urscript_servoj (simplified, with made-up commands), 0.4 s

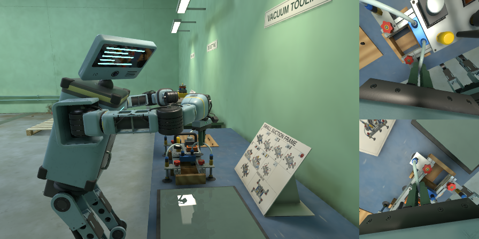R joints 111 16 -85 78 90 -96 -76, 540 -58 179, 0 0 -100, -67 -75 0, 7. L joints 109 52 -81 122 -87 97 28, 407 217 174, 2 0 -100, -68 -74 -1, 7. Torso joints 462. Base. Camera 336 -1146 529, 8 98 -20, 100 -9 -1
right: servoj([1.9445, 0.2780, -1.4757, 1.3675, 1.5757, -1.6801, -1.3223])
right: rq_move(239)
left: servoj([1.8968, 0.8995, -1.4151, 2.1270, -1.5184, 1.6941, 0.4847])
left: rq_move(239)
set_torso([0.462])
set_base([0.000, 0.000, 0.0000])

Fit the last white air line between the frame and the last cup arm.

right: servoj([1.9488, 0.2778, -1.5049, 1.3637, 1.5866, -1.6543, -1.3258])
right: rq_move(255)
left: servoj([1.8843, 0.9030, -1.4206, 2.1255, -1.5319, 1.6853, 0.4782])
left: rq_move(255)
